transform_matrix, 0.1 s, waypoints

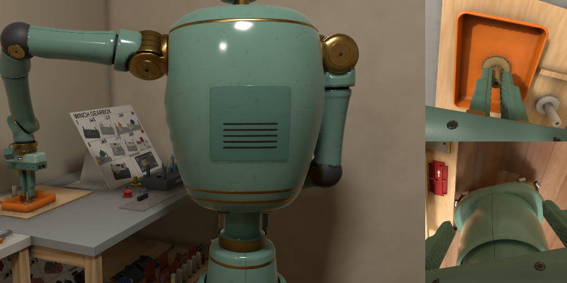R 282 -39 683, 0 0 -100, 0 -100 0, 110. L 188 624 848, 0 0 -100, 36 93 0, 12. Base. Camera -1126 109 1202, 99 -3 -15, -3 -100 0
right matrix: 1.000 0.000 0.000 0.282 0.000 -1.000 0.000 -0.039 0.000 0.000 -1.000 0.683; gripper: 0.110
left matrix: -0.932 0.362 0.001 0.188 0.362 0.932 0.002 0.624 0.000 0.002 -1.000 0.848; gripper: 0.012
base: 0.000 0.000 0.000

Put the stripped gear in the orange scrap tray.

right matrix: 1.000 0.000 0.000 0.283 0.000 -1.000 0.000 -0.039 0.000 0.000 -1.000 0.683
left matrix: -0.932 0.363 0.002 0.188 0.363 0.932 0.004 0.624 0.000 0.005 -1.000 0.849; gripper: 0.033
